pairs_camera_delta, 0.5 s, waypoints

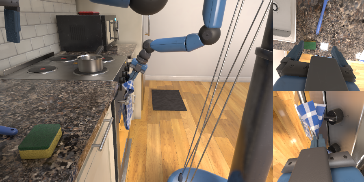R -32 -68 1144, -46 81 36, -88 -46 -10, 6. L -308 -113 423, -17 91 38, 8 -37 93, 94. Camera 1204, 0 -93 -37

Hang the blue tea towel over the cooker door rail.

R: position x=+39 y=+59 z=+21 rotation rx=+0.1 ry=+3.5 rz=+0.2 grip=-5 | L: position x=+0 y=+0 z=+0
